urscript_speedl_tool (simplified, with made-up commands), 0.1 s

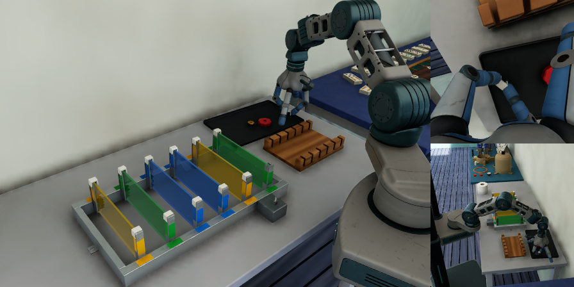R 283 656 1264, 0 100 0, -93 0 37, 11, tips 0 -16 154, 118 0 143, 0 14 155, -118 0 144. Base. Camera 692, 1 54 84, 100 -2 0

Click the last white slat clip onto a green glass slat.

speedl(in_tool([0.086, -0.009, -0.135, -0.02, -0.02, -0.34]), a=5)
rq_move(255)
set_thumb([0.000, -0.016, 0.011])
set_index([-0.023, 0.000, 0.009])
set_middle([0.000, 0.000, 0.000])
set_ring([0.019, 0.000, 0.015])
set_base([0.000, 0.000, 0.00])
